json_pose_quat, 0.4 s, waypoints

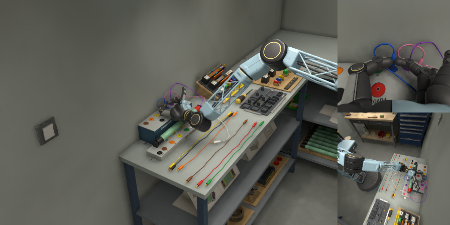R 1067 -72 121, 93 -37 -5, -36 -92 14, 3, tips 0 -14 159, 30 125 156, 0 12 162, -30 117 163. Base. Camera 141 1331 1099, 46 -71 -52, -86 -51 -7
{"arm": {"position": [1.067, -0.072, 0.121], "rotation": [0.178, 0.720, -0.088, 0.665], "gripper": 0.003, "thumb": [0.000, -0.014, 0.159], "index": [0.030, 0.125, 0.156], "middle": [0.000, 0.012, 0.162], "ring": [-0.030, 0.117, 0.163]}, "base": [0.000, 0.000, 0.000]}

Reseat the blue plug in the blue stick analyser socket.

{"arm": {"position": [1.066, -0.073, 0.111], "rotation": [0.177, 0.719, -0.089, 0.666], "gripper": 0.000, "thumb": [0.000, 0.005, 0.146], "index": [0.030, 0.126, 0.155], "middle": [0.000, -0.019, 0.138], "ring": [-0.030, 0.113, 0.166]}}
